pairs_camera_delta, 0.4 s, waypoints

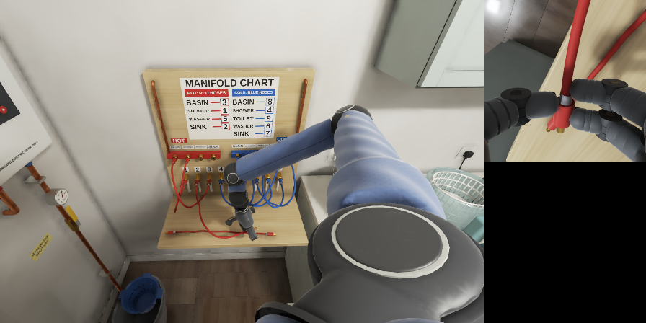R 31 327 1046, 18 73 66, -41 -56 72, 9, tips 0 -17 158, 15 13 159, -15 15 160. Base. Head -48 37. Camera 978, 0 -80 -60

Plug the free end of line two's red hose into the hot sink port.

position x=-44 y=-50 z=-42 rotation rx=-0.3 ry=-14.1 rz=-10.4 grip=-9 thumb thumb_x=+0 thumb_y=+12 thumb_z=-8 index index_x=+0 index_y=-9 index_z=-4 middle middle_x=+0 middle_y=-12 middle_z=-6 | base forward=+0 left=+0 turn_left=+0.0
